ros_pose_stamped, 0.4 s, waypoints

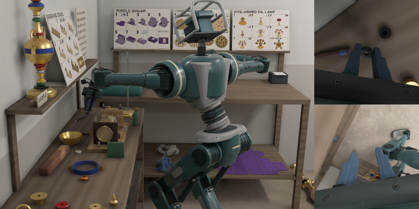R 280 -400 862, -1 0 -100, -100 0 1, 32. L 609 283 789, 20 22 -96, 2 -98 -22, 21. Base. Camera -1313 1592 1420, 70 -67 -25, -69 -72 1
right_pose: {position: {x: 0.2798, y: -0.4003, z: 0.8616}, orientation: {x: 0.709, y: -0.705, z: -0.002, w: 0.005}}
right_gripper: {position: 0.0317}
left_pose: {position: {x: 0.6086, y: 0.2826, z: 0.7895}, orientation: {x: -0.989, y: 0.001, z: -0.099, w: 0.110}}
left_gripper: {position: 0.0207}
base: {forward: 0.0000, left: 0.0000, turn_left: 0.000}

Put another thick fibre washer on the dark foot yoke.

right_pose: {position: {x: 0.2797, y: -0.4004, z: 0.8616}, orientation: {x: 0.709, y: -0.705, z: -0.002, w: 0.004}}
left_pose: {position: {x: 0.4971, y: 0.2817, z: 0.8803}, orientation: {x: -0.994, y: -0.040, z: -0.063, w: 0.074}}
left_gripper: {position: 0.0002}
base: {forward: 0.0000, left: -0.0001, turn_left: 0.000}
